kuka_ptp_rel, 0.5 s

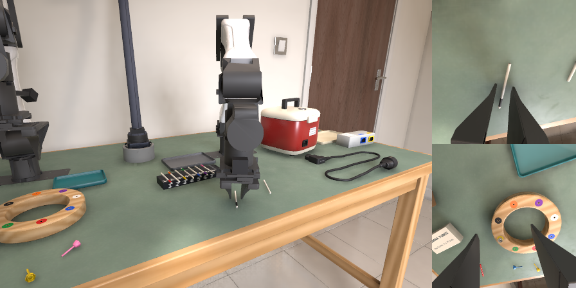R joints 13 -7 112 74 92 12, 253 -252 116, 2 -4 -100, -1 100 -4, 75. L joints 21 29 93 58 90 -1, 378 176 15, 0 -1 -100, 39 92 -1, 22. Camera 844 -53 276, -90 35 -27, 36 93 0

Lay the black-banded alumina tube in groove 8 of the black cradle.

L: PTP_REL {A1 -0.15, A2 0.19, A3 0.40, A4 -0.60, A5 0.39, A6 -0.11}
L: GRIP(0.0)
